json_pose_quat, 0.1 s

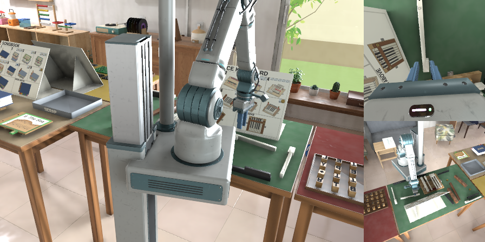R 192 398 854, -1 -1 -100, -41 -91 1, 28. Base. Camera 174 -821 1431, -18 89 -43, 98 21 2
{"arm": {"position": [0.192, 0.398, 0.854], "rotation": [0.007, 0.978, -0.207, -0.001], "gripper": 0.028}, "base": [0.000, 0.000, 0.000]}

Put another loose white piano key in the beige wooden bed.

{"arm": {"position": [0.194, 0.398, 0.844], "rotation": [0.006, 0.976, -0.217, 0.001]}}
